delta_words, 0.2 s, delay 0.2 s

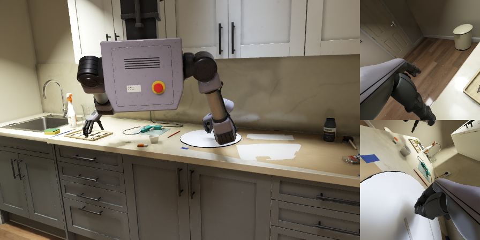R 157 472 1679, 4 94 34, -82 -16 55, 0, tips 15 44 124, 21 53 125, 5 51 125, -12 41 61, -27 39 55. L -551 444 1695, 0 100 8, 71 -6 70, 96, tips 15 12 123, 26 -105 124, 5 -106 125, -16 -106 122, -40 -102 103. Base. Camera 536, -1 23 97, 100 5 0

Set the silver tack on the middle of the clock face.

R right 7 down 26 away 51 tipnear 17 cw 9 tipleft 4t500503499i500498499m500497499r500500501l500499501 L right 0 B500500500
